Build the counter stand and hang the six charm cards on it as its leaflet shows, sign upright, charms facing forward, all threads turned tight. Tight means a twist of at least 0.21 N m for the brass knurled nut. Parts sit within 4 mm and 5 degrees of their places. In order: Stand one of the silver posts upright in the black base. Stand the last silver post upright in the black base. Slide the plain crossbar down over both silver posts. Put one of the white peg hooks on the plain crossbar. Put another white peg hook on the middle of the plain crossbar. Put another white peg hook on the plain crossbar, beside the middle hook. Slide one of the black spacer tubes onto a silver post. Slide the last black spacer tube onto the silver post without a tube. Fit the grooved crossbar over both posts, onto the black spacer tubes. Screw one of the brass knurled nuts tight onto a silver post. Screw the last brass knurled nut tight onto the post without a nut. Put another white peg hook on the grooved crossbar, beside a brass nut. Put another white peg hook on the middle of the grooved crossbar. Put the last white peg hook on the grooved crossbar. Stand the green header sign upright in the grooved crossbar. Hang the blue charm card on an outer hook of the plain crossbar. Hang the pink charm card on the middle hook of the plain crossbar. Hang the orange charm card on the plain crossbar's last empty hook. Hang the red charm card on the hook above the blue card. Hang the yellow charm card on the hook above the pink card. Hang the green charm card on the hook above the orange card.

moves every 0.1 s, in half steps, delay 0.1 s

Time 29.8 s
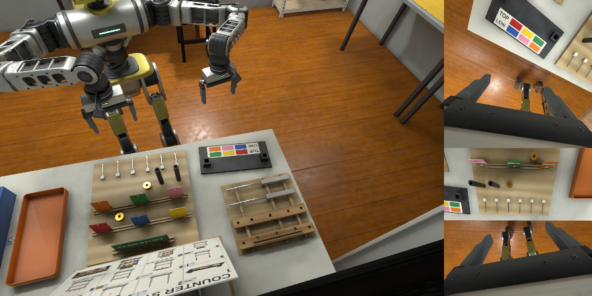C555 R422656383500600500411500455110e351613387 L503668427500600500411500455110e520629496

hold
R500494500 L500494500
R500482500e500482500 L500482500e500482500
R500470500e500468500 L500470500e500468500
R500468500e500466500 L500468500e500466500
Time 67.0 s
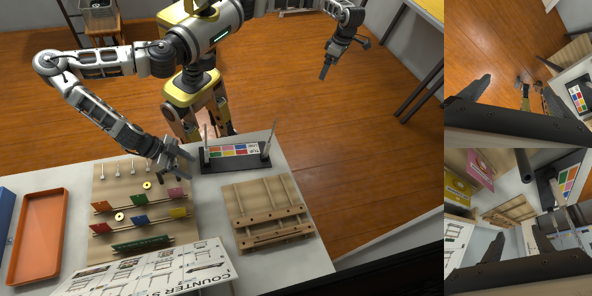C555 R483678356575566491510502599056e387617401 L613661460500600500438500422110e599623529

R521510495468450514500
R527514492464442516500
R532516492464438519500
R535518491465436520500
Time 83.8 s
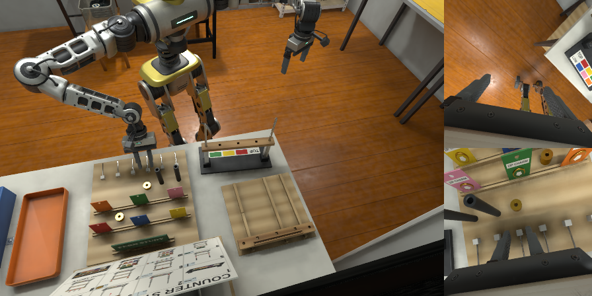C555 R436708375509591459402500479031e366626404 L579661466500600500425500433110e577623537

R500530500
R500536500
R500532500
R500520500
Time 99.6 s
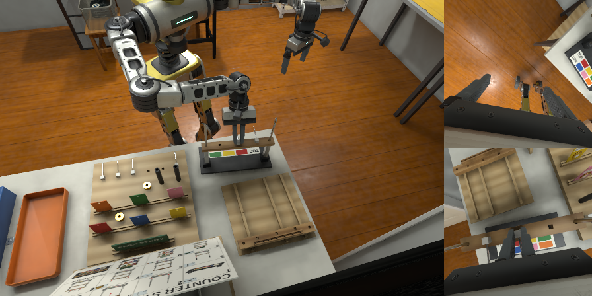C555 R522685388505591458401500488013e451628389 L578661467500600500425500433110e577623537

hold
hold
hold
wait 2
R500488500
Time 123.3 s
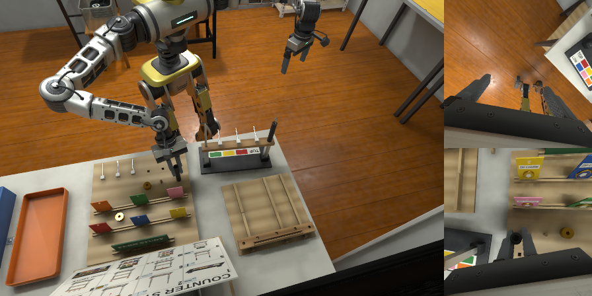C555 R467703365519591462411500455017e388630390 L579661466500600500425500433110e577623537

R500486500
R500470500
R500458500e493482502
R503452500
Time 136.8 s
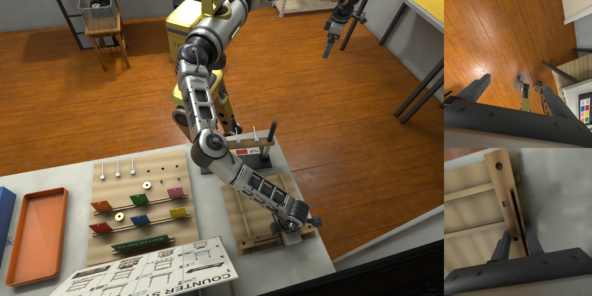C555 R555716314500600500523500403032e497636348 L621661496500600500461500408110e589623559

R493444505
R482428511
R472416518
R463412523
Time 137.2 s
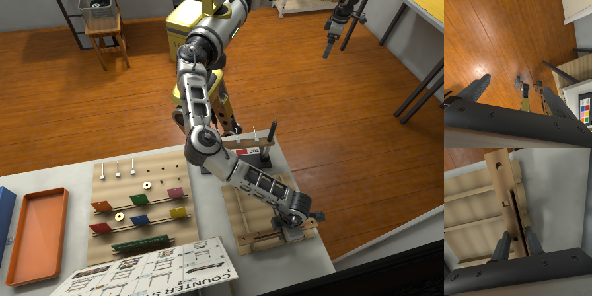C555 R554704315500600500523500403032e491630346 L621661496500600500461500408110e589623559

R459414527
R459416527
R461422524
R471442520
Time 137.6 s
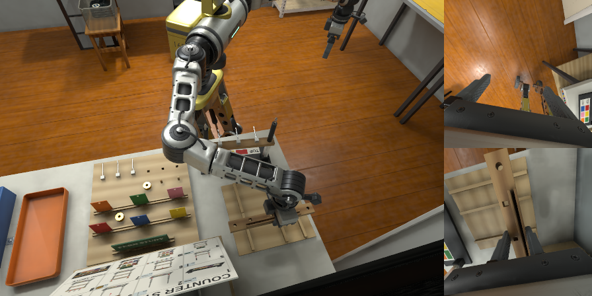C555 R545685320500600500523499403032e477625345 L621661496500600500461500408110e589623559

R482462514
R492482506
hold
hold
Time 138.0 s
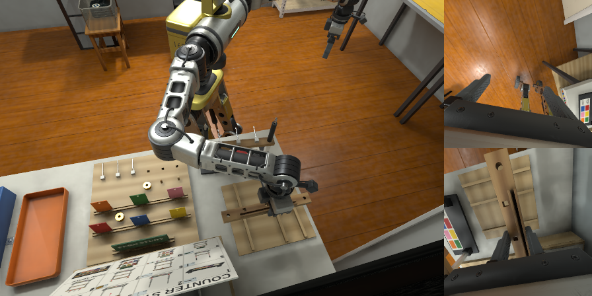C555 R541676323500600500523500403032e472623345 L621661496500600500461500408110e589623559

R500500500 B500500499
B500500494
B500500484
B500500472
R497500500 L500500497 B501500461
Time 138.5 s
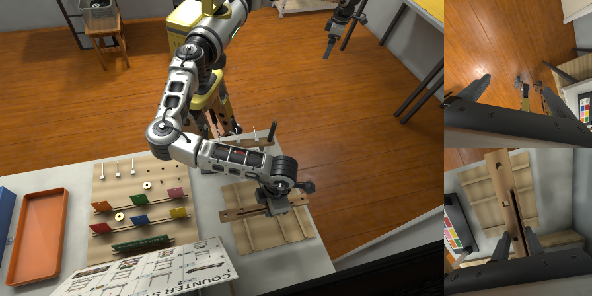C555 R538676322500600500521500402032e469623346 L621661493500600500459500409110e591623557

R497500500 B502500450
R499500499 B502500441
R499500499 B502500434
R497500500 L499500499 B502500429
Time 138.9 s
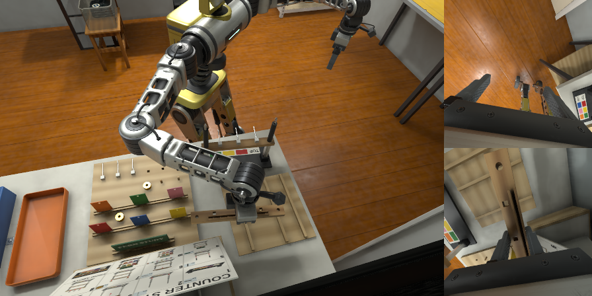C555 R515676317500600500507500400032e451623350 L623661474500600500446500416110e602623541

B502500425
B502500422
B502500421
B502500422
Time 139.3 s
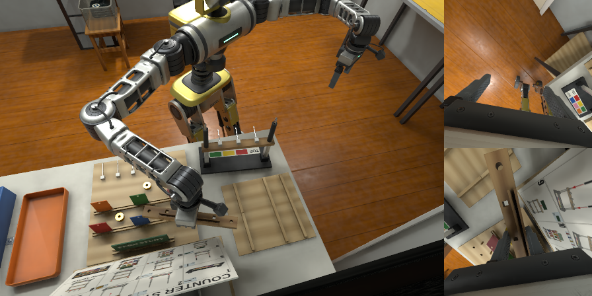C555 R480677315500600500484500401032e425623362 L620661444500600500429500430110e615623515

B502499426
B502499431
B502500437
B502500445
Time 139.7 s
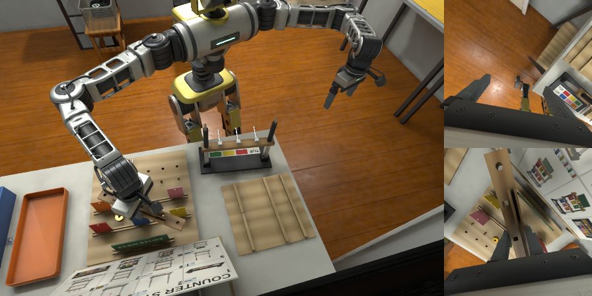C555 R445677321500600500463500407032e402623379 L610661416500600500415500447110e621623485

B501500455
L501500501 B501500465
R501498499 B500500476
B500500488
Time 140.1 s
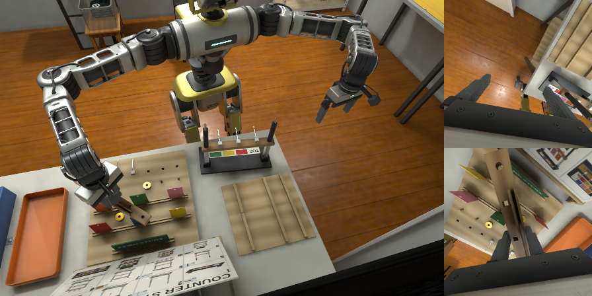C555 R424677329500600500450500413032e390623392 L601661399500600500408500460110e622623467

R504498498 L503500503
hold
hold
hold
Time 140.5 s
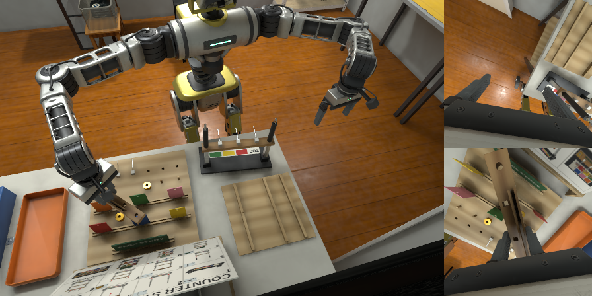C555 R422676330500600500448500414032e388623394 L600661398500600500408500462110e622623465

hold
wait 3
R514496508500498500500
R532494518500496500500
R558488531500494500500
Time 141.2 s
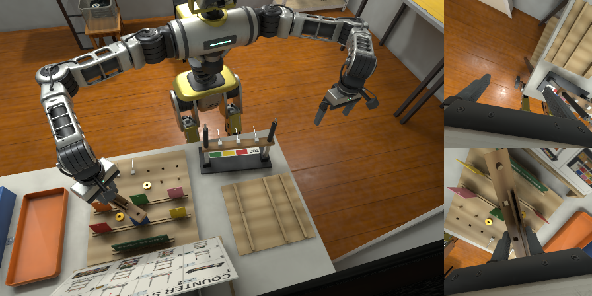C555 R424676331500600500449500414032e388623394 L600661398500600500408500462110e622623465

R578482542500490500500
R590476547500486500500
R591470548501486499500
R590464547501484499500
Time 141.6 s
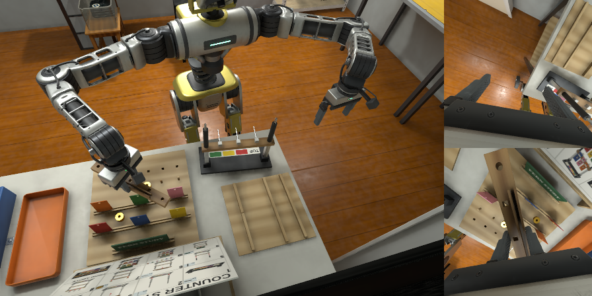C555 R441672340500600500456500410032e390623392 L600661398500600500408500462110e622623465

R588458546500482500500e531484469
R588456543500482500500e538478464
R587454542501482499500
R587454542501482499500
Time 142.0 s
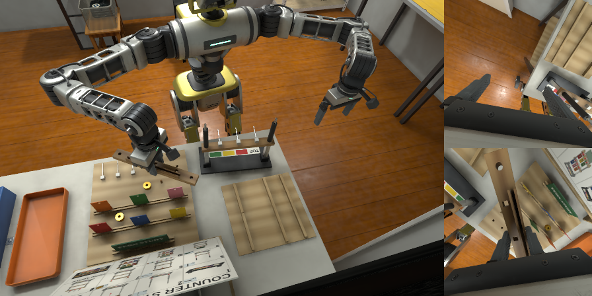C555 R460663350500600500468500405032e396620386 L600661398500600500408500462110e622623465

R585454543500482500500
R587456544500482500500
R587460547501482499500e568472464
R588464549500480500500e574470467
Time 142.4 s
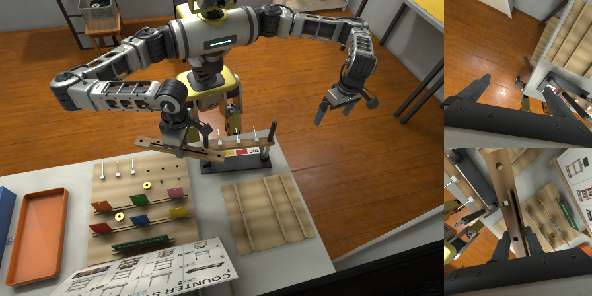C555 R478653359500600500481500402032e408615377 L600661398500600500408500462110e622623465

R589470551500482500500e578470471
R590478553501482499500e582474475
R590486556501484499500
R590494558500484500500
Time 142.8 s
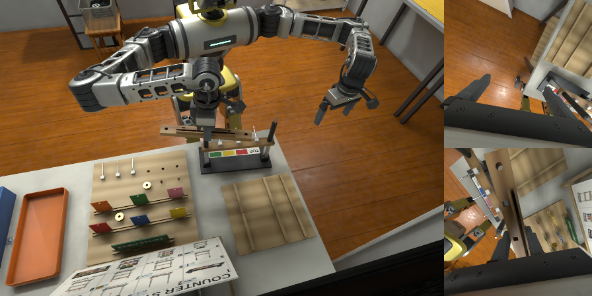C555 R498648370500600500495500400032e425609371 L600661398500600500408500462110e622623465

R589500560500484500500
R585510559501484499500
R577518555501484499500
R558518543500488500500e562496503
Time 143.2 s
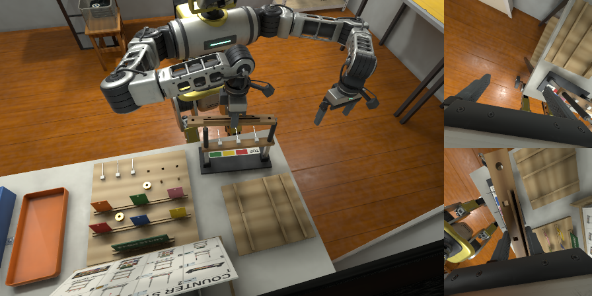C555 R516649383500600500507500400032e445607368 L600661398500600500408500462110e622623465

R537516528499492499500
R516508512
R503504503501498499500
hold
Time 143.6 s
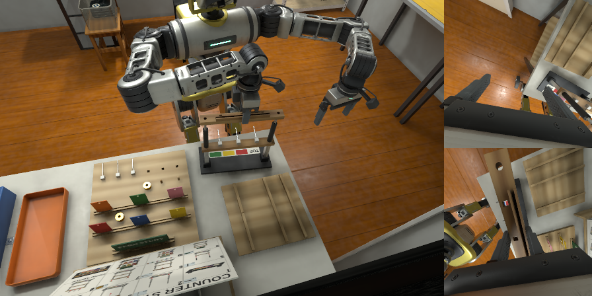C555 R523651388500600500512500401032e455606369 L600661398500600500408500462110e622623465

hold
R500498500
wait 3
R500502500
R500506500
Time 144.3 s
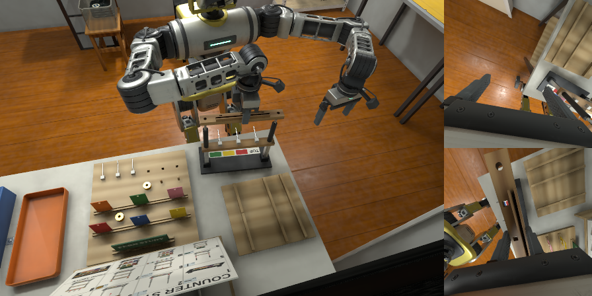C555 R523651388500600500512500401032e455607368 L600661398500600500408500462110e622623465

R499510501
R499512501
R500512500
R500512500
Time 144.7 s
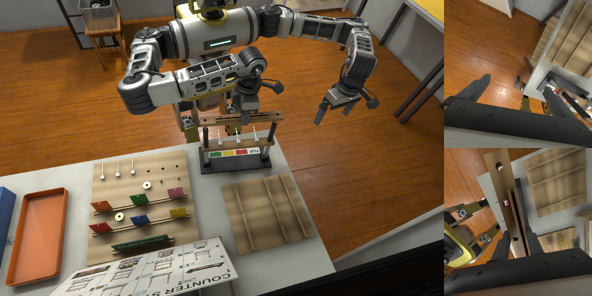C555 R523654388500600500512500401032e454608368 L600661398500600500408500462110e622623465

R500510500
R500510500
R500512500
R500512500
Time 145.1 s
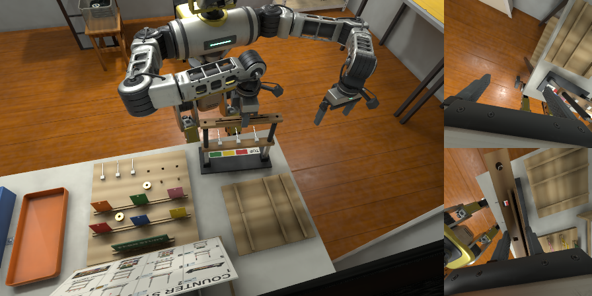C555 R523656388500600500512500401032e454609368 L600661398500600500408500462110e622623465

R500510500
R500510500
R500512500
R500512500
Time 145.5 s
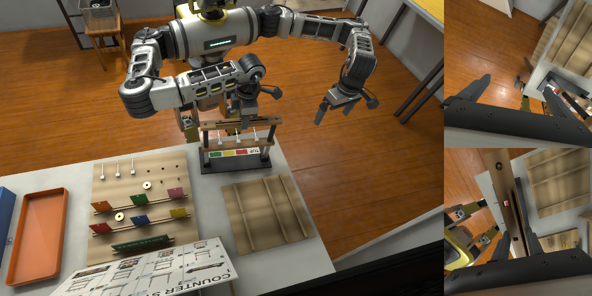C555 R523659388500600500512500401032e454610368 L600661398500600500408500462110e622623465

R500510500
R500510500
R500508500
hold
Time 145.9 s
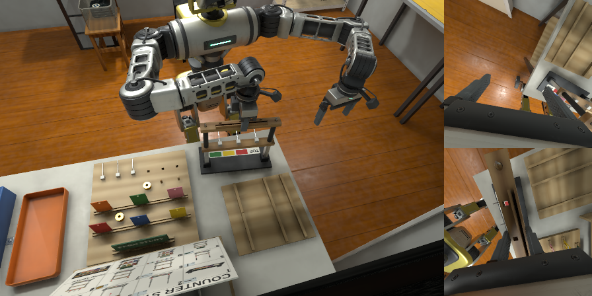C555 R523661388500600500512500401032e454612367 L600661398500600500408500462110e622623465

hold
R500500500
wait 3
R500500500500500500518
hold
hold
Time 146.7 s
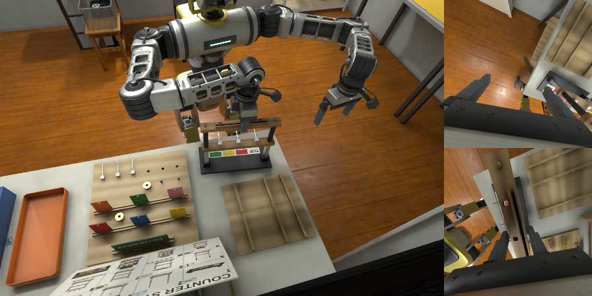C555 R523661388500600500512500401049e454612367 L600661398500600500408500462110e622623465

hold
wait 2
R500486500
R500472500
R500464500500502500500
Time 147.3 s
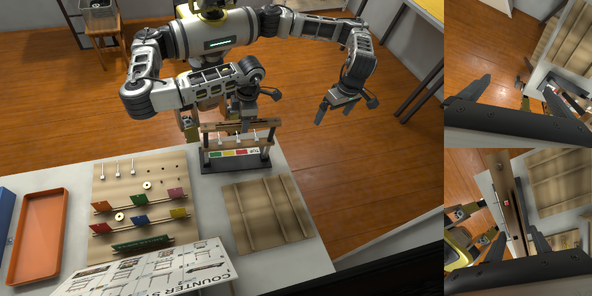C555 R523659388500600500512500401050e454611367 L600661398500600500408500462110e622623465

R496464496500508500500
R481466485500522500500
R462470471500538500496
R439476455500554500500
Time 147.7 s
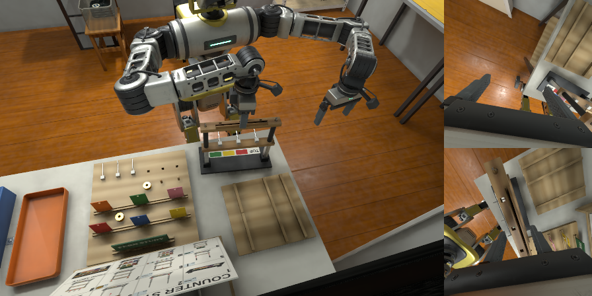C555 R521651386500600500501500400048e453608368 L600661398500600500408500462110e622623465

R421484444500564500500
R410496442500572500500e401500510
R406512446501574501500e402506516
R406530455500576503500e403516520
